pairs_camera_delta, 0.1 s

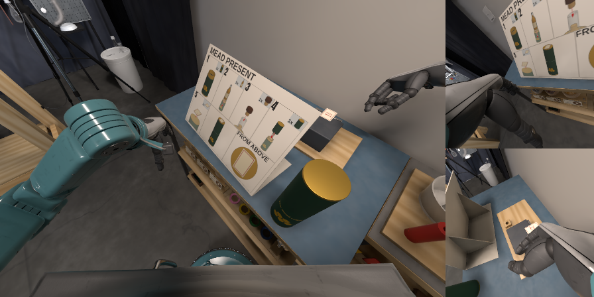R 397 -104 417, -66 72 22, -7 -35 93, 12, tips 15 28 124, 15 66 125, 6 44 74. L -166 -1 461, 0 58 82, 2 81 -58, 96, tips 15 12 123, 21 -106 124, 4 -106 125. Base. Camera 499, 0 -58 -81

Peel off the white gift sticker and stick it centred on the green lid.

R: position x=+19 y=-10 z=+35 rotation rx=-5.6 ry=+6.8 rz=+13.6 grip=+1 thumb thumb_x=+0 thumb_y=+0 thumb_z=+0 index index_x=+0 index_y=+0 index_z=+0 middle middle_x=+0 middle_y=+0 middle_z=+0 | L: position x=+0 y=+0 z=+0 rotation rx=-0.1 ry=+0.0 rz=+0.0 | base forward=+0 left=+0 turn_left=+0.0
